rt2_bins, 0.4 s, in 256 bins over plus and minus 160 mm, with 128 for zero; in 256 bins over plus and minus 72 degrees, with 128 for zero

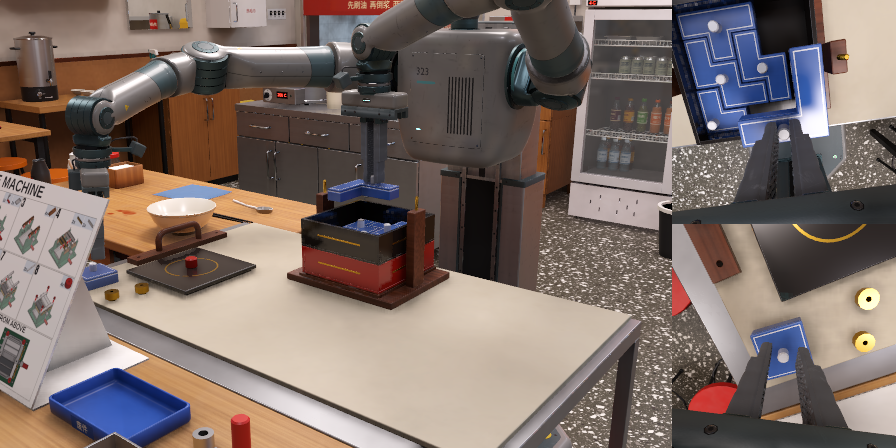R 807 -362 74, 5 -2 -100, 50 87 0, 27. L 406 5 198, 0 1 -100, -1 -100 -1, 13. Base. Camera 1533 827 517, -74 -61 -29, -63 78 -1

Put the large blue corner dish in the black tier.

0 132 124 126 128 128 128 201 127 128 123 128 128 128 255 128 128 128
